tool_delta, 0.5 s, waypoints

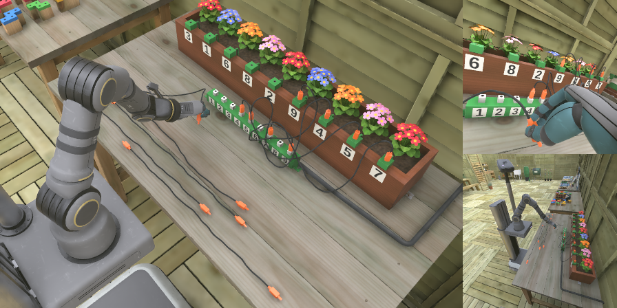R -95 931 871, 18 86 49, 98 -22 3, 7, tips 13 27 105, 18 46 106, 3 46 106. Base. Camera 1035, 0 79 61, 100 0 0

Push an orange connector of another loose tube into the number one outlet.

R586496526483541526493t501514496i500491497m501494497 B500501500
